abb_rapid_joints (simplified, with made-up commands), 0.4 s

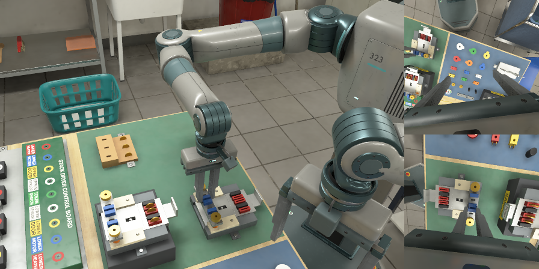R joints 78 46 -81 111 -98 93 2, 565 -233 75, 0 0 -100, 89 -46 0, 23. L joints 105 20 -89 76 102 -99 57, 682 93 294, 0 0 -100, 0 100 0, 128. Torso joints 735. Base. Camera 1069 154 845, -58 -48 -66, -67 74 5
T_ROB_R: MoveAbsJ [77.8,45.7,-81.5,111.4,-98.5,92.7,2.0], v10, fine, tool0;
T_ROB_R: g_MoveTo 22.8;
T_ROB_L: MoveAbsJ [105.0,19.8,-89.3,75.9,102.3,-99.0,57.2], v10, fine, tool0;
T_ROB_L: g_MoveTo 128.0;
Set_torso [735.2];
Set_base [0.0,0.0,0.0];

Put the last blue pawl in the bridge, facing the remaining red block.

T_ROB_R: MoveAbsJ [77.7,45.5,-81.5,111.2,-98.5,92.6,1.9], v10, fine, tool0;
T_ROB_R: g_MoveTo 37.8;
Set_base [0.1,0.0,0.0];
